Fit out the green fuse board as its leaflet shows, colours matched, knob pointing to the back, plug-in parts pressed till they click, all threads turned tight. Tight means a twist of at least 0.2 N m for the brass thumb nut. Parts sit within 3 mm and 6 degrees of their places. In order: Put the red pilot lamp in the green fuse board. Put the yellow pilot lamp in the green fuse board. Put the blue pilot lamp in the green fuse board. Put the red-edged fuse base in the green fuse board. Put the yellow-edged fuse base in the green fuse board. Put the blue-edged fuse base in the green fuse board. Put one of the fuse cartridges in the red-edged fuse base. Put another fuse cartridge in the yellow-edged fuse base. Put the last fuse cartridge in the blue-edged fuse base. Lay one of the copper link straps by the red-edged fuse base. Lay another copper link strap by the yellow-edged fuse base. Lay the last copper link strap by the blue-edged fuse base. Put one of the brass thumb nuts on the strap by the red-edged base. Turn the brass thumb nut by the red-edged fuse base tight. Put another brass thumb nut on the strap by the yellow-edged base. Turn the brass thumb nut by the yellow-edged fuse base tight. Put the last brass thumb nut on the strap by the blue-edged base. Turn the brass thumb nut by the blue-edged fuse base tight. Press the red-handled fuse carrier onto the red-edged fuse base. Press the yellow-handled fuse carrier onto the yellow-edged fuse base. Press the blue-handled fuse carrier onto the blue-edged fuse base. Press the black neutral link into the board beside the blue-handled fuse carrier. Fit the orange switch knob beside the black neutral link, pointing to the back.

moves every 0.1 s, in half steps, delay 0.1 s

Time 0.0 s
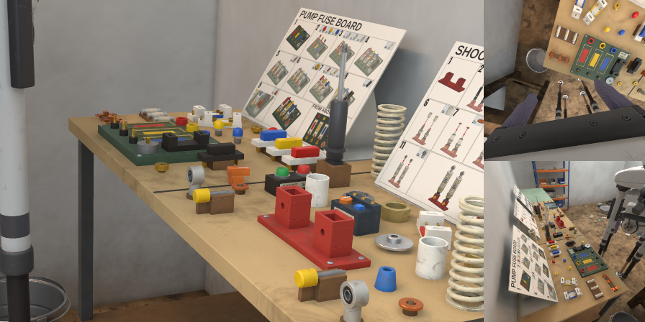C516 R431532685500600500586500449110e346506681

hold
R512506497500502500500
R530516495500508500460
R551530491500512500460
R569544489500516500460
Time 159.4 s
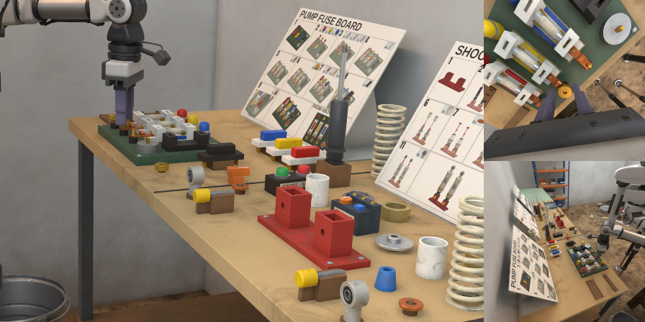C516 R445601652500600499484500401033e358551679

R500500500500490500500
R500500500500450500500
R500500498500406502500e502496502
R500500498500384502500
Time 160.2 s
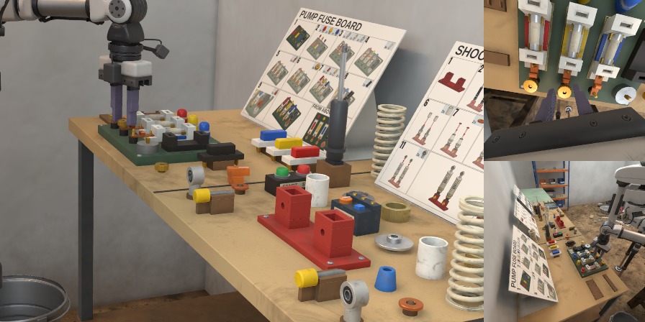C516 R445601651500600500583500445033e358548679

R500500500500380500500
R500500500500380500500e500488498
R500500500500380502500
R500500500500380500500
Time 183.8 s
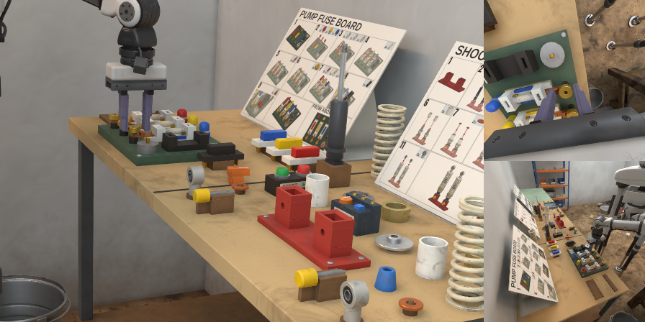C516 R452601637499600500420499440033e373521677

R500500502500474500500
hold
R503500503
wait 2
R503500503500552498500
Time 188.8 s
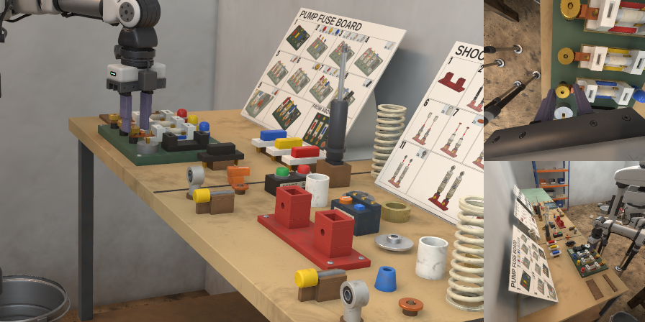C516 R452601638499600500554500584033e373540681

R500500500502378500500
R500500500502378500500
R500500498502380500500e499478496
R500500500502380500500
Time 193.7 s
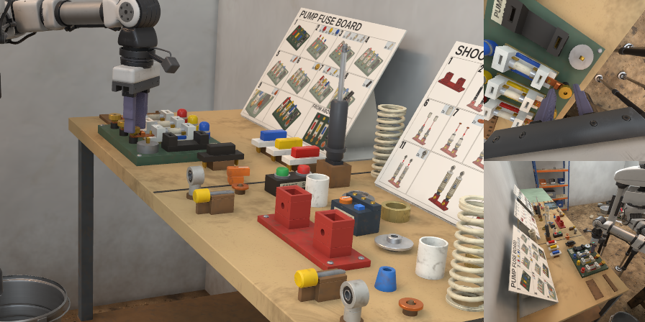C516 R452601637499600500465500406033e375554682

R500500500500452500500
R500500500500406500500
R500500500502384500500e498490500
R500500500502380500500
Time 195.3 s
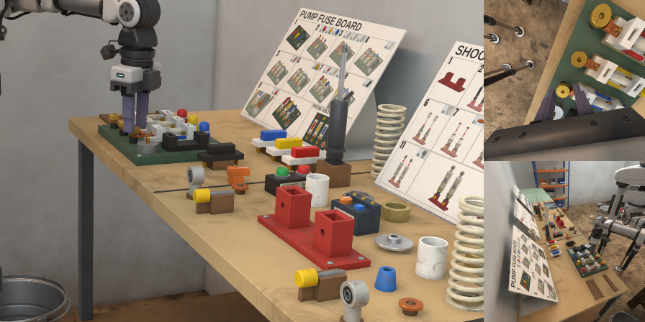C516 R452601638499600500523500597033e373539681

R500498500500380500500
R500498500502380500500e499478494
R500500500502380500500
R500500500502380500500
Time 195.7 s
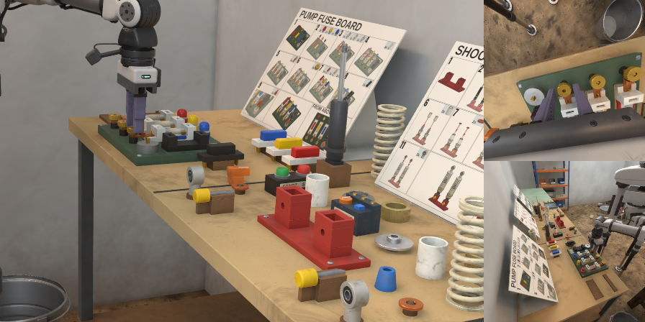C516 R452601637499600500438499579033e373534680

R500500500502380500500
R500500498502380500500e501474494
R500500500502380500500
R500500500500380500467
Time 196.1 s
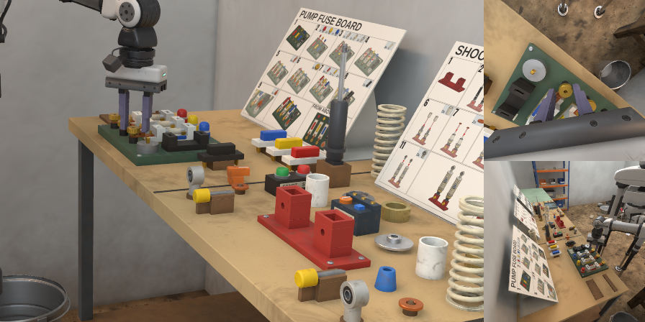C516 R452601637499600500400499501033e373527679

R500500500500380500500
R500500500502388500500
R500500500502430500500e501482496
R505500503502474498500
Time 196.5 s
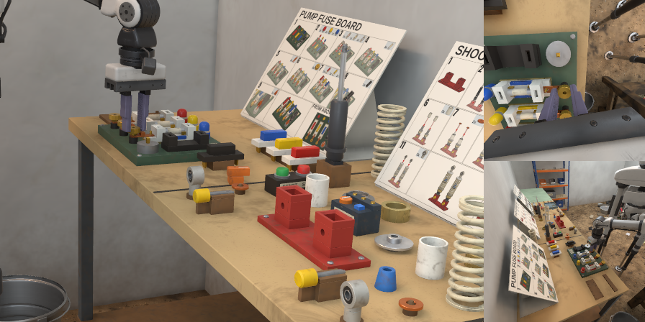C516 R452601637499600500426499433023e373521677

hold
R503500503500500500500
hold
hold
R503500503500550498500
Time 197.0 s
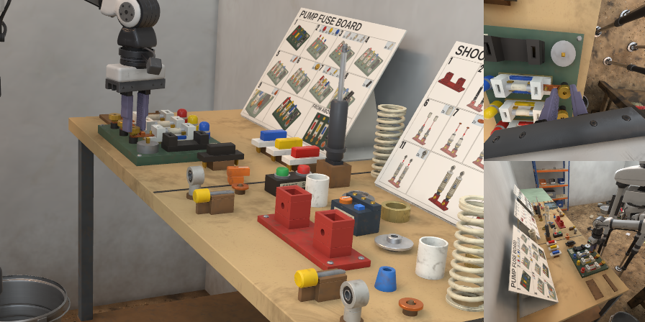C516 R452601637499600500428499431022e373521677

R503500503500600498500
R503500503500622500500
R505500505500624500500e499538513
R505500505498622498500
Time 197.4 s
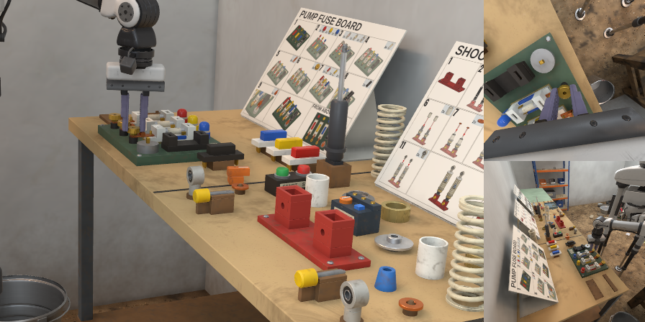C516 R451601637499600500400499493022e373525678

R505500505498622498500
R505500505500624498500
R507500505500624498500
R507500505500622498500
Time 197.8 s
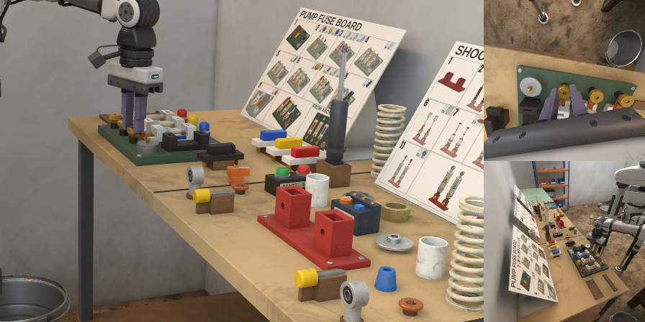C516 R451601637498600500441499581022e373534680

R507498503499622496500e499536506
R509498502497624497500
R509498502497624497500
R509498502497622497500
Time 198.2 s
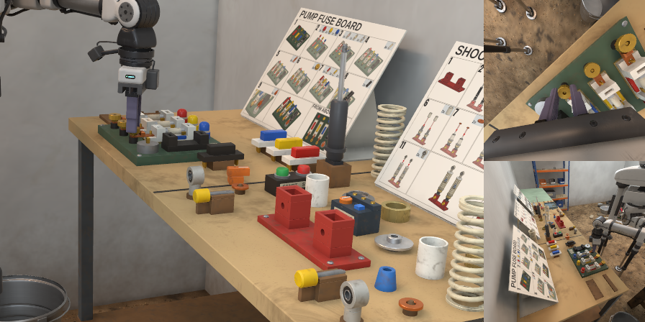C516 R451601637498600500515500599022e373538681

R508498500497622497500
R508498500498624498500
R508498500498624498500
R506498501496624499500
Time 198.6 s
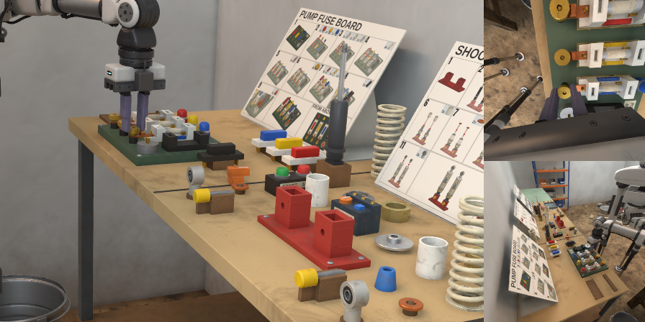C516 R451601638498600501587501550022e373543682

R506498499496622499500e501532504
R506498499498622498500
R506498499498624498500
R506498499498624498500
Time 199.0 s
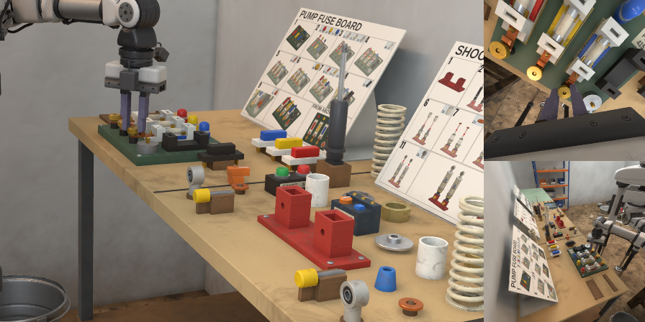C516 R452601638498600500588502453022e374549682

R504498499498624498500
R504498499498624498500e502526502
R504498499498622498500
R504498501498622498500
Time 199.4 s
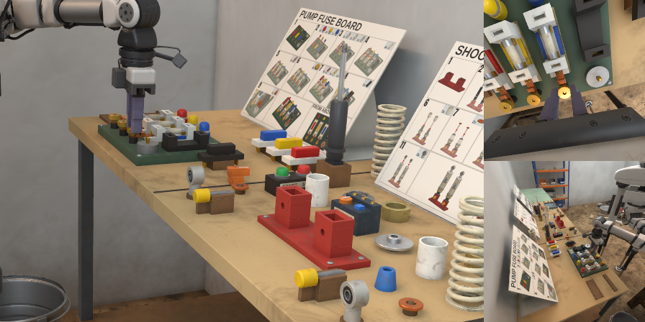C516 R452601637499600500518501402022e374553682

R502498502498614498511
R502498502498574498500
hold
hold
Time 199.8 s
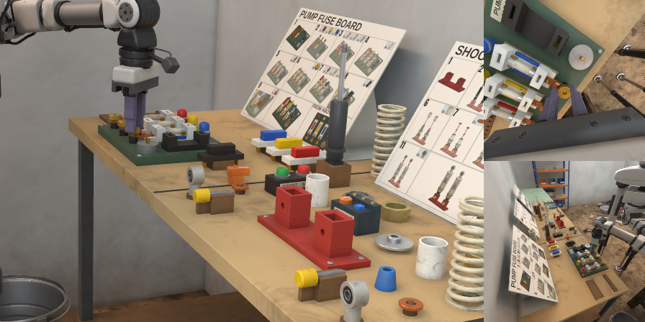C516 R452601637499600500465500406029e374554682

R502498502500502500500
R500500500
R500500500500494500500
R500500500500450500500
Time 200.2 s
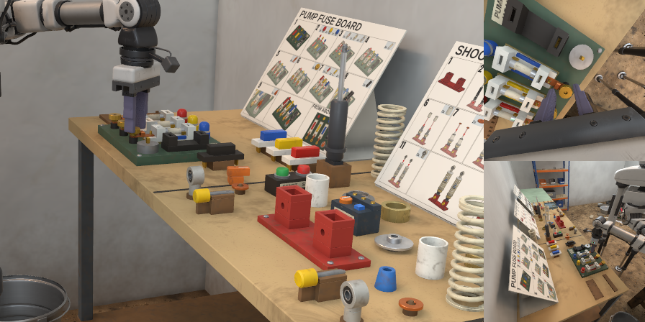C516 R452601638499600500465500406033e374554682

R500500500502406500500
R500500500502384500500e498490500
R500500500502380500500
R500500500500380500500
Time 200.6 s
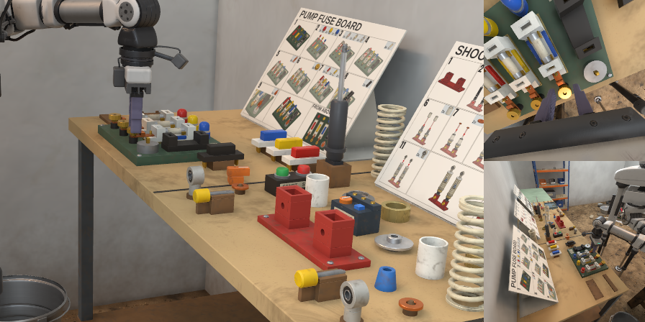C516 R452601638499600500543501410033e374552682

R500500500500380500500
R500500500502380500500
R500500500502380500500
R500500498500380500500e500486498
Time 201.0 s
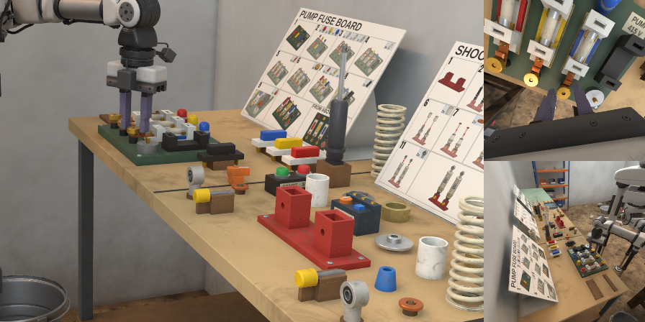C516 R452601638499600501594501466033e374548682

R500500500500380500500
R500500500502380500500
R500500500502380500500
R500500500502380500500e500482498
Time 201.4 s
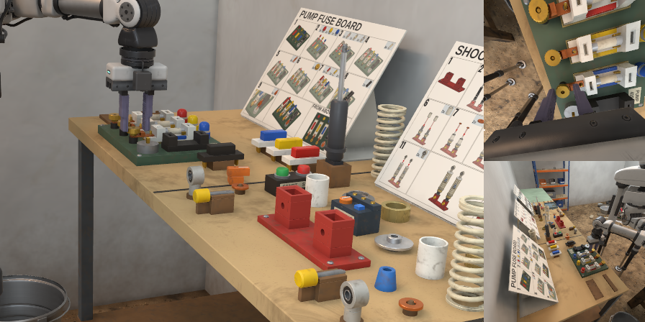C516 R452601637499600500579501561033e373543682

R500500500500378500500
R500500500500380500500
R500500500502380500500
R500500500502380500500e497478497
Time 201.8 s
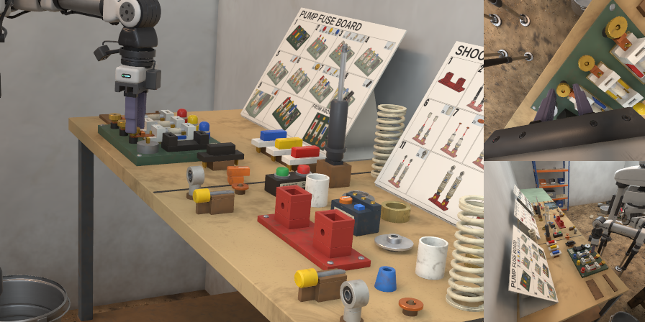C516 R452601637499600500512500599033e373540681

R500498500502380500500
R500498500502380500500
R500500500502380500500
R500500500502380500500e501474494
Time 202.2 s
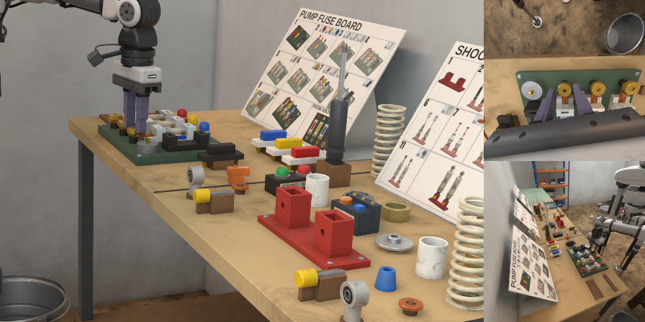C516 R452601637499600500422499563033e373532680

R500500500502380500500
R500500500502380500500
R500500500500380500467
R500500500500380500500e498474492
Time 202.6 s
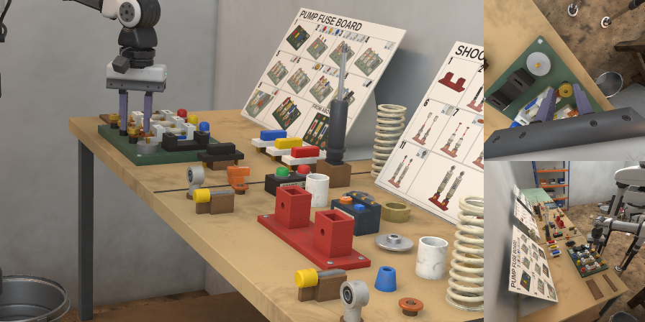C516 R452601637499600500401499490033e373527679

R500500500502388500500
R502500500502428500500
hold
R504500501500496498500
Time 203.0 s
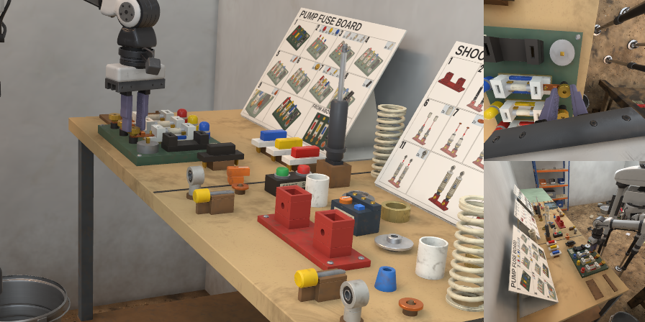C516 R451601637498600500427499431022e373522677

hold
hold
hold
R506500501500550498500
R506500501500598498500
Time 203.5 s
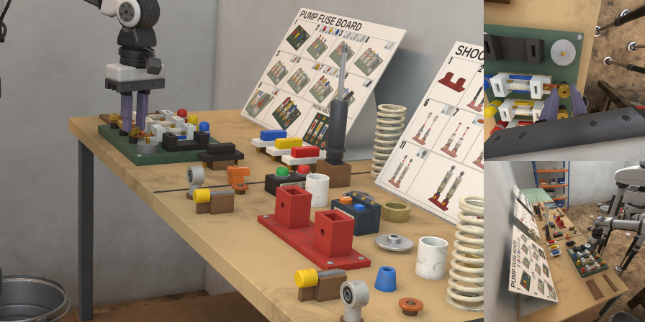C516 R451601637498600500425499434022e373521677

R504500501498618498500e499540513
R504500501498620498500
R504500501498620498500
R506500501498620498500
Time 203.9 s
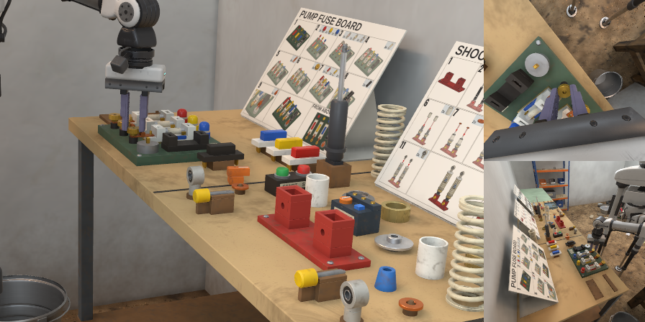C516 R451601637499600500403499523022e373529679

R506500501498620498500
R506500501498620498500e500536508
R504500501498620498500
R504498501498618498500
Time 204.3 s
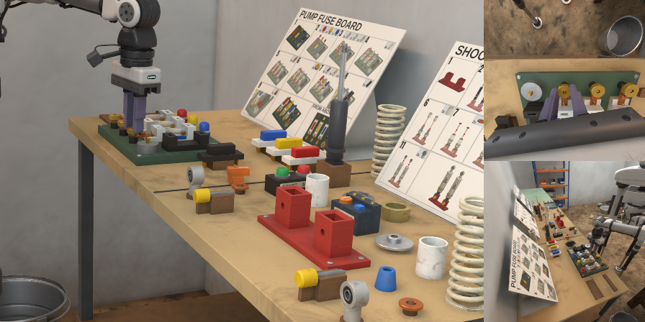C516 R451601637498600500455499589022e373536681

R506498501497618497500
R506498501497620497500
R506498501498620498500
R504498501498620498500
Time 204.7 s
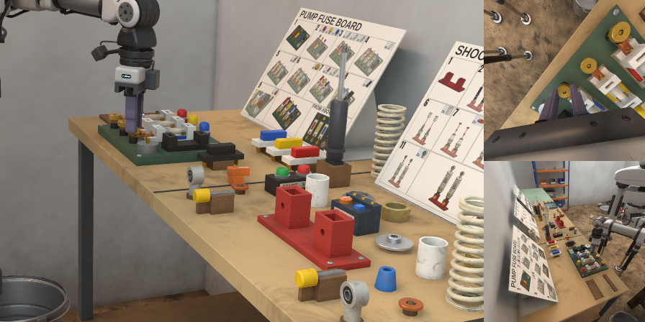C516 R451601637498600500539500592022e373540681

R504498501498620498500
R504498501498620498500e501532504
R504498501498620498500
R506498501498620498500
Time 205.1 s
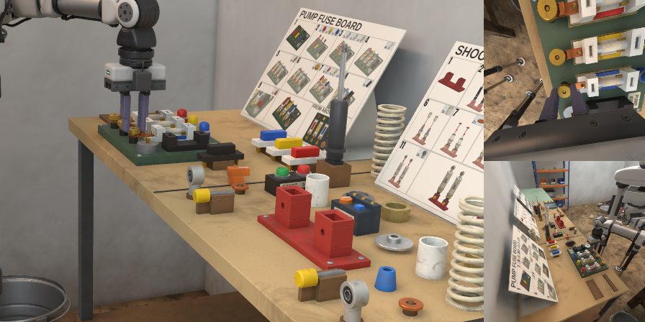C516 R451601637499600500592501539022e373544682

R504498501498620498500
R504498501498620498500
R504498501500620498500
R504498501500612498500
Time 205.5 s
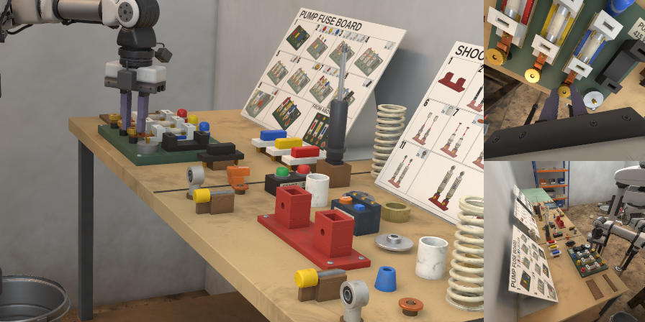C516 R451601637499600500583501445022e373549682

R506498501500570498500
R504498501500528498500
hold
hold
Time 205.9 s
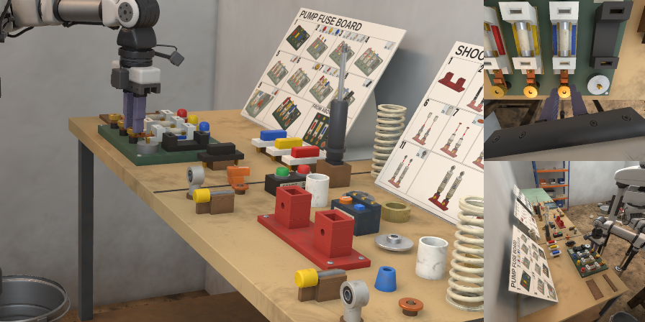C516 R451601637499600500563501422022e374550682

R504498501500538498500
R504498501500574498500
R504498501500590498500e504516501
R504498501500592498500
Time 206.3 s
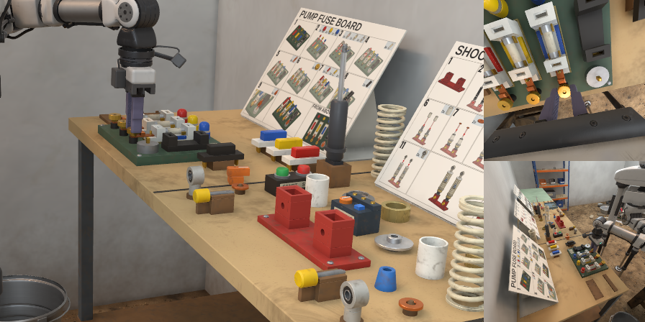C516 R451601637499600500534500406023e374551682

R504498501498592500500
R500498500500584500500
R500498502500554500500
R498500502500522500500
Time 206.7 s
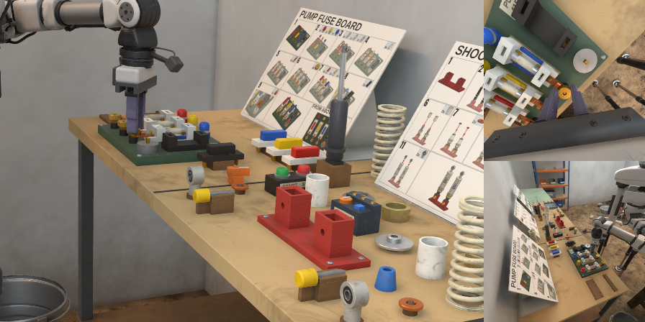C516 R452601637499600500471500404024e374554682

hold
hold
R501500504500498500510
hold
hold
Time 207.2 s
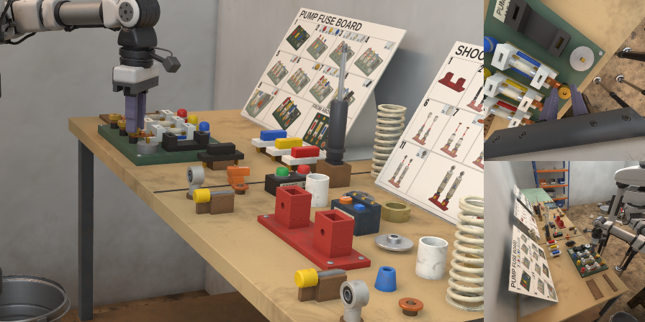C516 R452601637499600499469499405024e374554682

hold
R498500500502492500500
R498500498502450500500
R500500498500406500467e500492500
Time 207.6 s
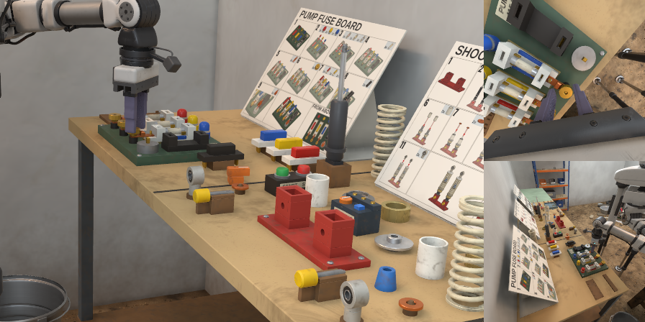C516 R452601638500600500476500403033e374553682

R500500500500384500500
R500500502500388502500
R500500500500430502500
R502500498500474500500
